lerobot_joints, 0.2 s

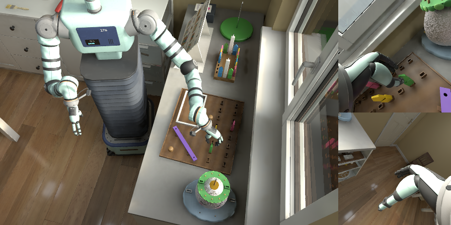R joints 33 13 -24 119 58 -139 88, 456 -100 238, 0 0 -100, 100 0 0, 81, tips 13 -10 103, 18 89 104, 3 90 105. L joints 27 45 -6 73 40 -94 104, 531 533 126, 13 -5 -99, -33 -95 1, 26, tips 13 -20 104, 17 -59 105, 3 -59 105. Torso joints 313. Base. Camera 1124 334 1405, -52 -1 -85, 3 100 -3
{"right_j1.pos": 33.3, "right_j2.pos": 12.6, "right_j3.pos": -23.6, "right_j4.pos": 119.1, "right_j5.pos": 57.6, "right_j6.pos": -138.6, "right_j7.pos": 88.5, "right_grip.pos": 100, "right_thumb_x.pos": 12.7, "right_thumb_y.pos": -10.4, "right_thumb_z.pos": 103.3, "right_index_x.pos": 17.8, "right_index_y.pos": 89.0, "right_index_z.pos": 104.3, "right_middle_x.pos": 3.4, "right_middle_y.pos": 89.6, "right_middle_z.pos": 105.3, "left_j1.pos": 27.5, "left_j2.pos": 44.7, "left_j3.pos": -6.5, "left_j4.pos": 73.0, "left_j5.pos": 40.1, "left_j6.pos": -93.6, "left_j7.pos": 104.0, "left_grip.pos": 33, "left_thumb_x.pos": 12.7, "left_thumb_y.pos": -19.8, "left_thumb_z.pos": 104.4, "left_index_x.pos": 17.5, "left_index_y.pos": -59.0, "left_index_z.pos": 105.0, "left_middle_x.pos": 3.4, "left_middle_y.pos": -58.8, "left_middle_z.pos": 104.9, "t1.pos": 313.4, "forward.pos": 0.0, "left.pos": 0.0, "turn_left.pos": 0.0}

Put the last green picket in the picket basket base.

{"right_j1.pos": 33.3, "right_j2.pos": 12.6, "right_j3.pos": -23.6, "right_j4.pos": 119.1, "right_j5.pos": 57.6, "right_j6.pos": -138.6, "right_j7.pos": 88.5, "right_grip.pos": 100, "right_thumb_x.pos": 12.6, "right_thumb_y.pos": -10.3, "right_thumb_z.pos": 103.3, "right_index_x.pos": 17.8, "right_index_y.pos": 89.0, "right_index_z.pos": 104.3, "right_middle_x.pos": 3.4, "right_middle_y.pos": 89.6, "right_middle_z.pos": 105.3, "left_j1.pos": 27.5, "left_j2.pos": 44.2, "left_j3.pos": -7.1, "left_j4.pos": 71.7, "left_j5.pos": 38.6, "left_j6.pos": -92.1, "left_j7.pos": 104.3, "left_grip.pos": 23, "left_thumb_x.pos": 12.7, "left_thumb_y.pos": -24.8, "left_thumb_z.pos": 104.4, "left_index_x.pos": 17.5, "left_index_y.pos": -55.0, "left_index_z.pos": 105.0, "left_middle_x.pos": 3.4, "left_middle_y.pos": -54.8, "left_middle_z.pos": 104.9, "t1.pos": 313.4, "forward.pos": 0.1, "left.pos": 0.1, "turn_left.pos": 0.0}
